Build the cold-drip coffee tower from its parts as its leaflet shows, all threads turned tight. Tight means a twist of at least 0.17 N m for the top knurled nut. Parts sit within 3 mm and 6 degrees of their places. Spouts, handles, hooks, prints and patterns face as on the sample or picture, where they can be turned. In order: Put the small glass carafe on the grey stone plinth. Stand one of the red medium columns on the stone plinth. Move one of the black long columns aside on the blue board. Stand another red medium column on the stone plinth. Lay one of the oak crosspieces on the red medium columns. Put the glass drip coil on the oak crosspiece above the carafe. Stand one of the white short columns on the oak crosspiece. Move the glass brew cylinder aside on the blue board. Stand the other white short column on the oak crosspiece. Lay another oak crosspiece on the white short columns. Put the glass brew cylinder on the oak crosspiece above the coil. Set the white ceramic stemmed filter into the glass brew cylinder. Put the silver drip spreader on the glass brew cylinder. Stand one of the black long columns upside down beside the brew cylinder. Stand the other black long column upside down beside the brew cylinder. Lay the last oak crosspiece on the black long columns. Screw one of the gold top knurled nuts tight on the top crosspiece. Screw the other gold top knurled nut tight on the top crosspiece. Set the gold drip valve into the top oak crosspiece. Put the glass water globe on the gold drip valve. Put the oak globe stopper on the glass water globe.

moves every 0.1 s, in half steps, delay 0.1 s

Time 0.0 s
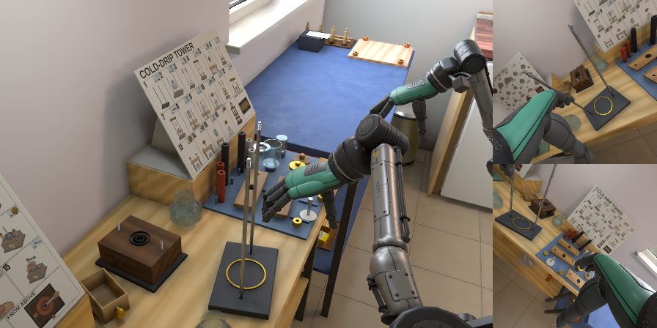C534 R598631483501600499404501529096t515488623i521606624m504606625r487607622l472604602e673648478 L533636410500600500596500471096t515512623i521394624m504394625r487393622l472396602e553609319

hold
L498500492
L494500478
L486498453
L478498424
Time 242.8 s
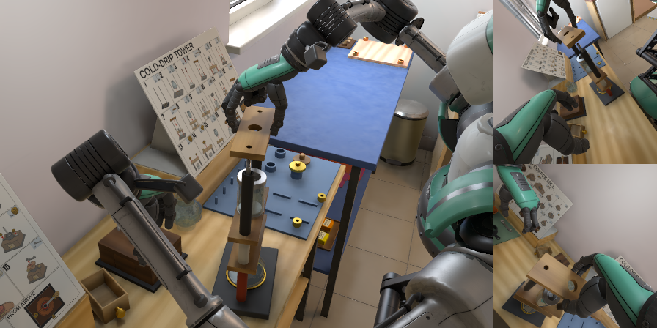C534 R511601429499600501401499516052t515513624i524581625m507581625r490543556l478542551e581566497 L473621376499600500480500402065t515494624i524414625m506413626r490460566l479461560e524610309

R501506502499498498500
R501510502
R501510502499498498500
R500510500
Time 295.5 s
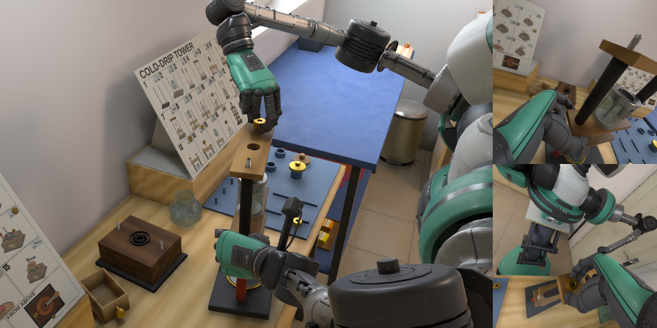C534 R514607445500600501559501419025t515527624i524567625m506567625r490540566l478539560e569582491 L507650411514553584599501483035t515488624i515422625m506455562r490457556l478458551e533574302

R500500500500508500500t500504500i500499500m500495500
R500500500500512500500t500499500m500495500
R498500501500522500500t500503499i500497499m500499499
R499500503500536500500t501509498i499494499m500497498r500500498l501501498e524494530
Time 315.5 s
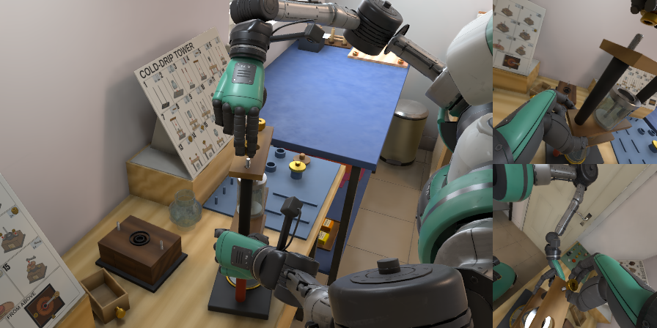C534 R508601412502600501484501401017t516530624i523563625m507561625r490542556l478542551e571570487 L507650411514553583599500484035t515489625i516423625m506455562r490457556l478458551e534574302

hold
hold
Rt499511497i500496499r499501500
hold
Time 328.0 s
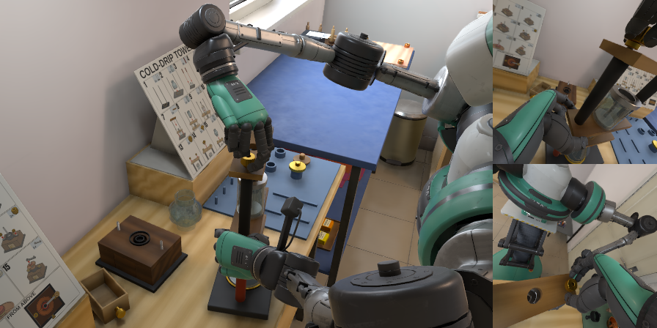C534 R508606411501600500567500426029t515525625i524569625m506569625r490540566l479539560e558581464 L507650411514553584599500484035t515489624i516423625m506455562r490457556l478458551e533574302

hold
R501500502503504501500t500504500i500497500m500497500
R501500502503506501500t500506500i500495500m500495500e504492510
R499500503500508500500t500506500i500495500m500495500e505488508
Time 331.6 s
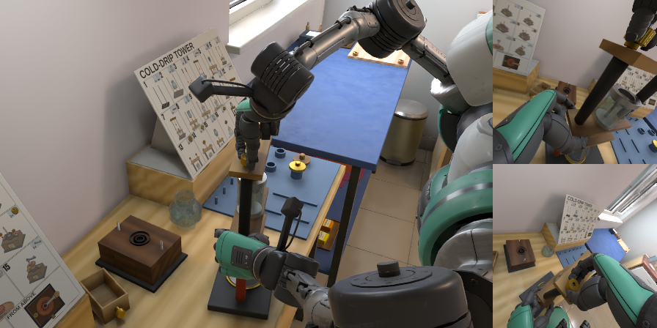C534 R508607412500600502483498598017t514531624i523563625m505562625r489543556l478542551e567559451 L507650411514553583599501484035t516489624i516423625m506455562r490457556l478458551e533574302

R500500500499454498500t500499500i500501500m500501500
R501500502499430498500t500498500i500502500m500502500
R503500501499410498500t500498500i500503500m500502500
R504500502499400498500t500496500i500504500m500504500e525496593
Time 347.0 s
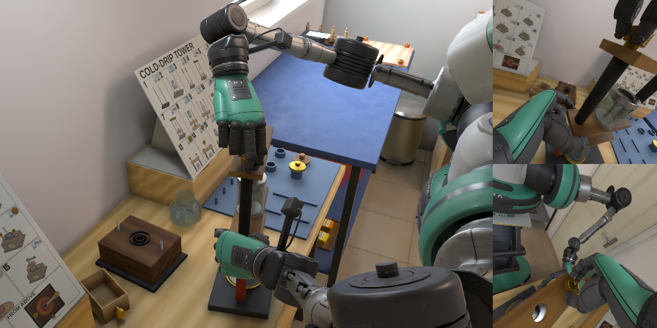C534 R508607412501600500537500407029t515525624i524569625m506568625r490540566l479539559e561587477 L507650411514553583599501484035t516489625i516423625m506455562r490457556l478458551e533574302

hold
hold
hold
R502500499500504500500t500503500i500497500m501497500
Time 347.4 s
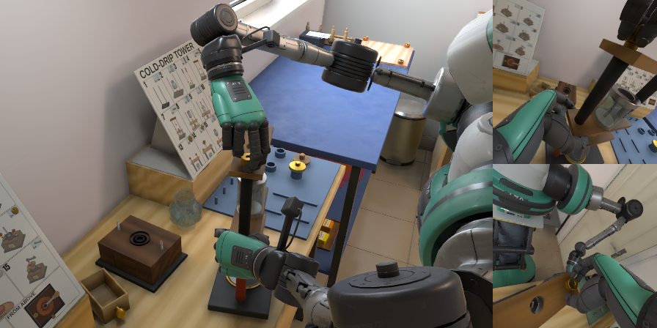C534 R508607412501600500547500412029t515525624i524569625m506568625r490540566l479539559e559587472 L507650411514553583599501484035t516489625i516423625m506455562r490457556l478458551e533574302

R502500499500508500500t500505500i500495500m501495500
R503500501500508500500t500505500i500495500m500495500
R503500501500508500500t500505500i500495500m500495500
R500500500500508500500t500504500i500500499m500495500
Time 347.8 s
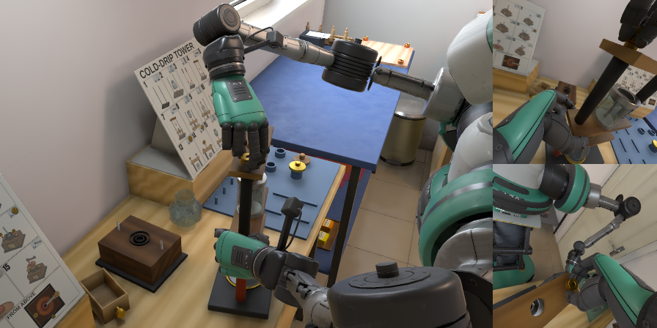C534 R508607412501600501543500410020t515529624i524565626m506564625r490540566l479539559e559587473 L507650411514553583599501483035t516489625i516423625m506455562r490457556l478458551e533574302

R500500500500512500500t500501500i500498500m500499500
R500500500500526500500t501505498i499496499m500498498r500500499l500500499e511496529
R501500502500546500500t501510497i499494499m499496498r500500497l500500497
R501500502500572500500t502508497l501500497
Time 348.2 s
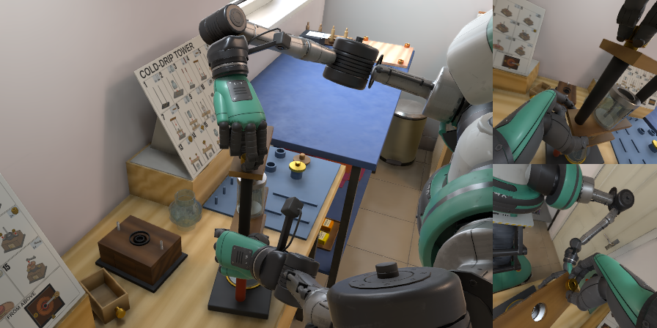C534 R508607412501600501530501405018t514530624i524564626m506562625r490540566l478539559e561587476 L507650411514553584599501483035t516489625i516423625m506455562r490457556l478458551e533574302

R501498502500592500500t502508498r500500497
R503498501500604500500r500500497l501501498e551472574
R503498501500606500500t501509497m500496498l500500498
R503498501500606500500t502511497i499494498r500500497l500500498
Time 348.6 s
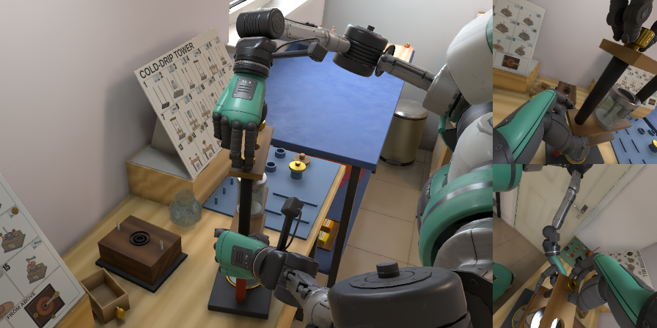C534 R508608412501600501465502406017t515530624i524563626m506562625r490540562l479540555e568585490 L507650411514553583599501483035t516489625i516423625m506455562r490457556l478458551e533574302

R504498500500606500500r500500497l500500498e537432514
R503498498500606500500l500501498
R503498498500606500500r500501497l500501498e520420471
R502498496500606500500
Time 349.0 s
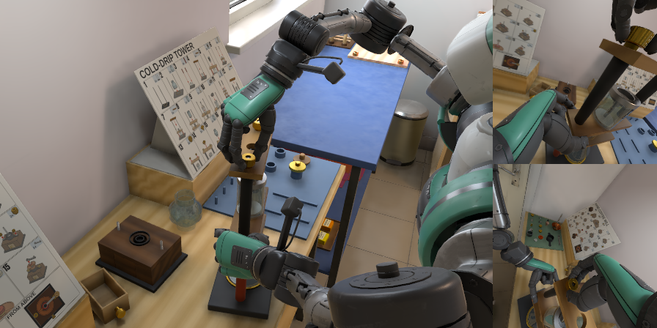C534 R508608412502600501410502456017t514531624i524563625m506562625r491540559l479540553e576572494 L507650411514553583599501483035t516489625i516423625m506455562r490457556l478458551e533574302

R502498496500606500500
R501498497502608499500r499501499l500501499e486442414
R501498497502608499500
R500498496503608501500
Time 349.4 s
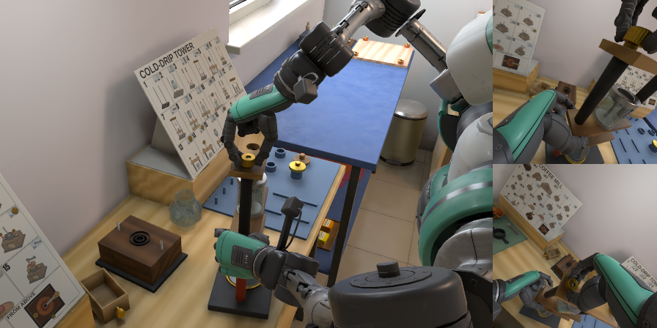C534 R509608413501600500405501530017t514531624i524563625m506562625r490542557l478541551e576559482 L507650411514553583599501484035t516489625i516423625m506455562r490457556l478458551e533574302

R500498496503604501500r500502499
R500498496503590498500e467512417
R501498497501570497500
R499498498501542497500
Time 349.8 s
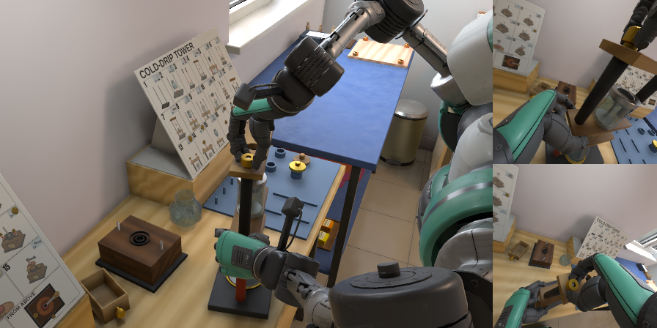C534 R509608412500600501445500583017t513531624i524563625m506562625r490543556l478542551e570556464 L507650411514553584599501484035t516489625i516423625m506455562r490457556l478458551e533574302

hold
hold
hold
R499498498500496500500t503508498i499496499m500497499
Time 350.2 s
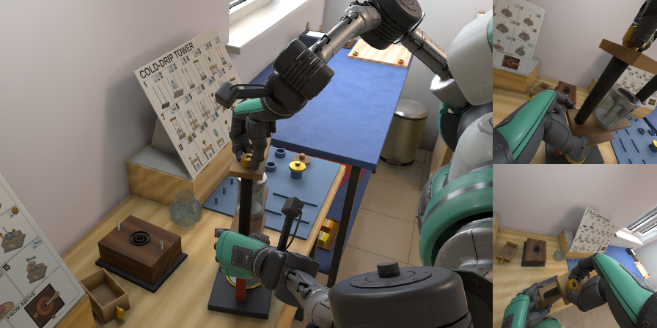C534 R509608412501600501455499589017t513531624i524563625m506562625r490543556l478542551e568557459 L507650411514553583599501484035t516489625i516423625m506455562r490457556l478458551e533574302

R499498498500490500500t501503500i500499500m500499500
R499498498500474500500t500499500i500501500m500501500
R500498500501456497500t500499500i500501500
R502500499501432497500t500499500i500502500m500502500
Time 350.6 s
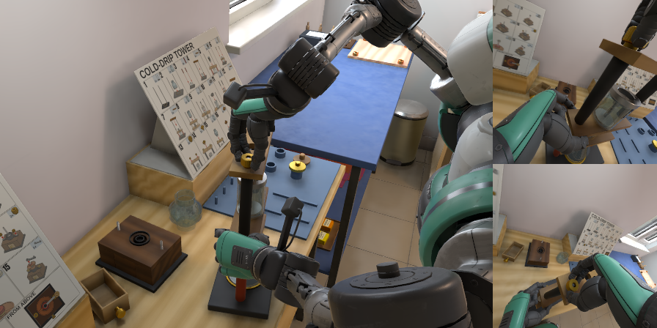C534 R508607412500600501444499583020t513529624i524564625m506563625r490543556l478542551e569557461 L507650411514553584599501484035t516489625i516423625m506455562r490457556l478458551e533574302

R503500501499412498500t500498500i500503500m500503500e522506581
R501498502498402501500t500497500i500503500m500504500
R501498502498400501500
R501498502500400500500t501498500i500502500m500503500r500499502l500500502e518544585
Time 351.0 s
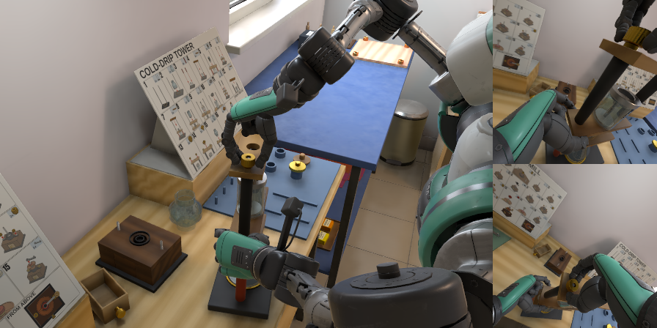C534 R508608412501600501406501535025t513526624i523567625m506566625r490543556l478542551e573559476 L507650411514553583599501484035t516489625i516423625m506455562r490457556l478458551e533574302

R501500502500400500500r500498506l500499504
R500500500500400500500t501499500r500498504e510556562
R498500501497400499500r500498506l501498505
R498498501497400499500r500499505
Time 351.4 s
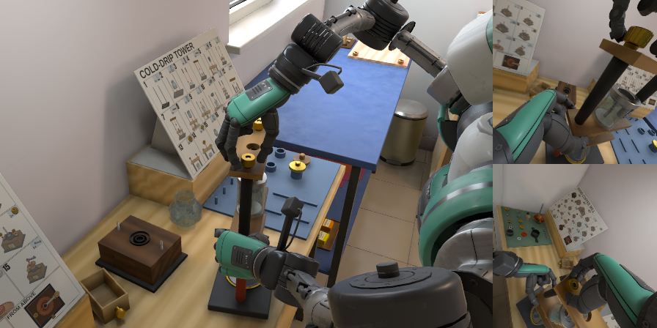C534 R509608412501600502407502464029t514525624i524569625m506569625r490541561l478541555e575569492 L507650411514553583599501484035t516489625i516423625m506455562r490457556l478458551e533574302

R498500501499400498500t501500500m501500500l500500502
R498500501500400500500r500500502l500500502
R497500499500400500500e466548472
R499500498498400501500r500500501
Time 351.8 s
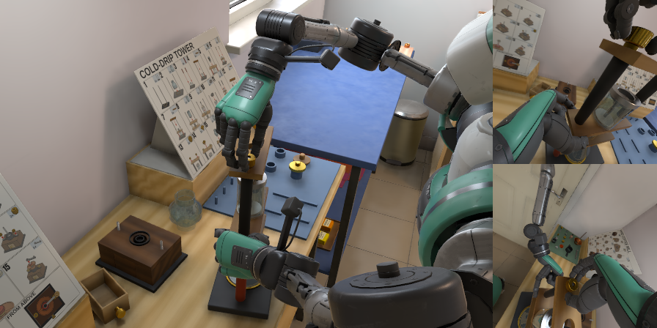C534 R509607412501600501454502411029t515525624i524569625m507569625r490540565l478540559e572582494 L507650411514553583599501484035t516489625i516423625m506455562r490457556l478458551e533574302

R499500498498400501500
R499502498500398500500
R499500498500400500500
R501500497500414500500e468478411
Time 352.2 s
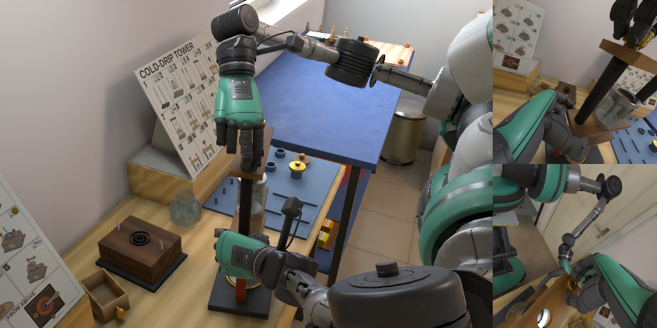C534 R508607412501600500524500403029t515525624i524569625m507569625r490540566l478540559e563588482 L507650411514553583599501484035t516489625i516423625m506455562r490457556l478458551e533574302

R502500499503434501500e484462430
R501498502503464501500
R502496499501486502500
hold
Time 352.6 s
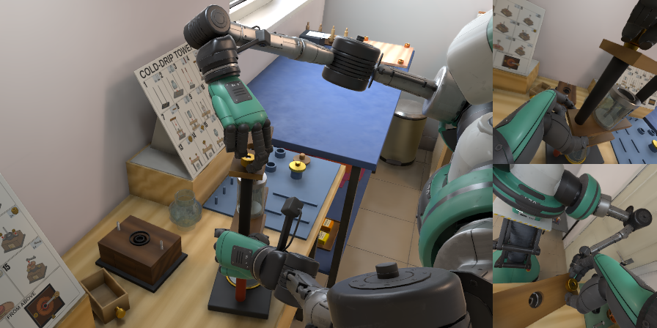C534 R508607412501600500559500419029t515525624i524569625m507569625r490540566l478540559e558584468 L507650411514553584599501483035t516489625i516423625m506455562r490457556l478458551e533574302

hold
R501500502500504500500t500502500i500497500m500498500e503492508
R499500503500508500500t500504500i500495500m500495500e505488511
R499498503500508500500t500504500i500495500e504486510
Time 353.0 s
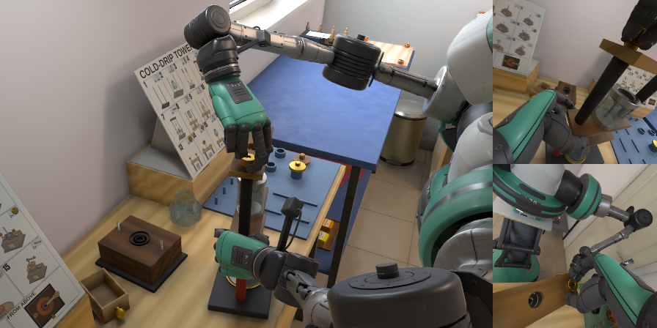C534 R508607412501600501558500419027t515526624i524567625m507567625r490540566l478540559e559583468 L507650411514553584599501483035t516489625i516423625m506455562r490457556l478458551e533574302

R500498500500508500500t500504500i500495500m500495500
R500502500500508500500t500504500i500500499m500495500
R500498500500510500500t500504500m499500500
R501500502500520500500t500503499i499496499m499499499
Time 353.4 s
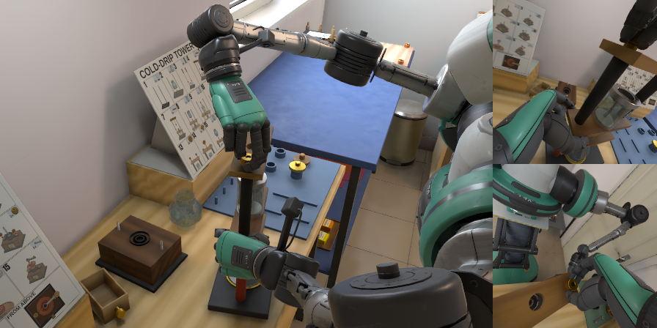C534 R508607412501600501554500416019t515530624i524565625m507563626r490540566l478540559e559582470 L507650411514553584599501484035t516489625i516423625m506455562r490457556l478458551e533574302

R501500502500536500500t501508498i499492499m499495498r500500497l501500498
R501500502500556500500t501510497i499491499m500494498
R501498502500570500500t502511497i499492498m500494498r500500497l501500497
R501498502500578500500t502513496i499492498r500500497
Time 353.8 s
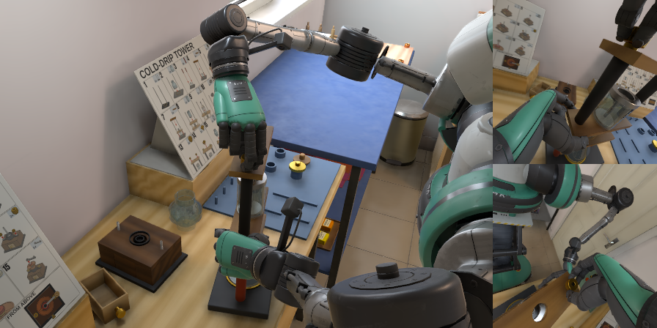C534 R508607412501600501526501403017t514531624i524563626m506562625r490540564l479540557e562582478 L507650411514553584599501483035t516489625i516423625m506455562r490457556l478458551e533574302

R501500502500580500500t503514495i499491497m500494497r500500497l500500498e545476564
R501498502500580500500t503515495m500493497r500500497l500500498
R503498501500580500500i498491497r500500497l500500498
R503498501499580503500l500501498
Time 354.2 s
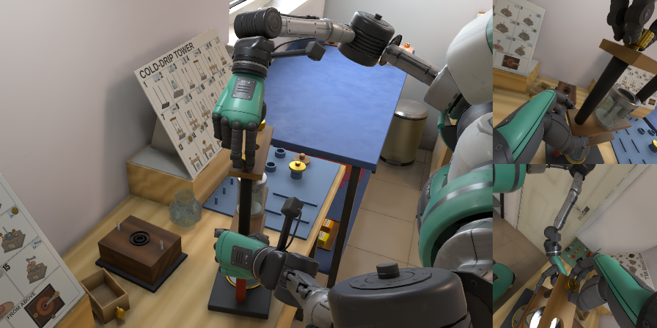C534 R508608412502600501470502405016t514531624i525563625m506561625r490540560l479540555e570578490 L507650411514553583599501483035t516489625i516423625m506455562r490457556l478458551e533574302

R503498501499580503500r500501497l500501498e543440516
R503498501500580500500t503512497i498492498m500495498l500501498
R502498499500580500500t503510497i499494498m500496498l500501498
R503498498500580500500t503511497i499493498r499501499e525426465
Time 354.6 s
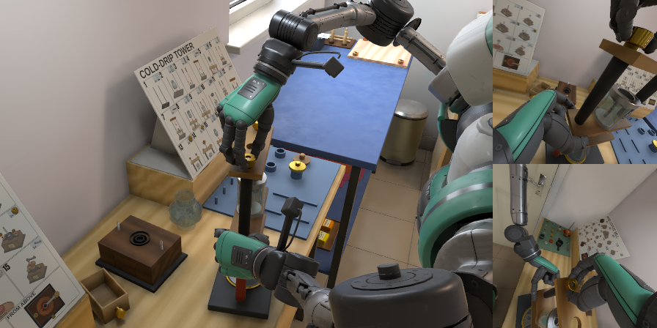C534 R508608413501600501423502437017t514531624i524563626m506561625r490541557l478541552e578567494 L507650411514553583599501483035t516489625i516423625m506455562r490457556l478458551e534575302

R503498498500582500500t503511497l500501499 Lt504467493
R503498498500582500500t504513496r500502499
R501498497500580500500t505514496i498492498m500494498
R501498497500580500500t506516495m499493497e500452425
